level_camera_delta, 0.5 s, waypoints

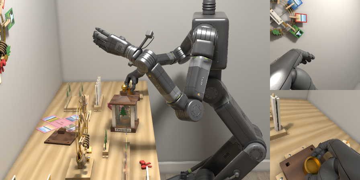R -46 698 2100, -23 96 -14, -51 0 86, 41, tips 15 17 124, 24 73 125, 6 73 125, -10 43 56, -22 42 51. L -113 260 1528, -36 -18 92, 85 36 40, 96, tips 15 12 123, 21 -106 124, 4 -106 125, -13 -107 122, -28 -104 102. Base. Camera 752, -1 32 95, 100 2 0

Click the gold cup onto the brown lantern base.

R501511500500500500484t505545482i498476493m499479492r500500500l500500501 L501500499
